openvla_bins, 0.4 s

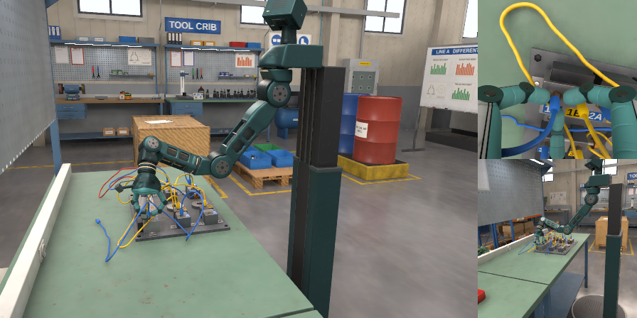R -312 201 1251, -1 97 24, -1 -24 97, 20, tips 0 -19 136, 15 9 135, -15 9 135. Base. Camera 1414, 2 -97 -24

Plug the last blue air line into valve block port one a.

129 123 126 128 128 128 48 128 129 128 127 127 129 127 129 128 128 128 128
